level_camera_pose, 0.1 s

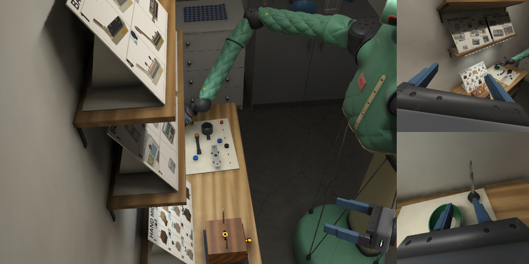R -219 1404 1427, -83 55 -8, -10 0 100, 46. L 284 811 496, -87 16 47, 49 35 80, 110. Base. Camera 1495, -4 72 70, 100 5 0
R445851607417555492490500600046 L571703374413516547549535580110 B500500500

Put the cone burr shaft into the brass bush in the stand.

R441852614417555493492500600046
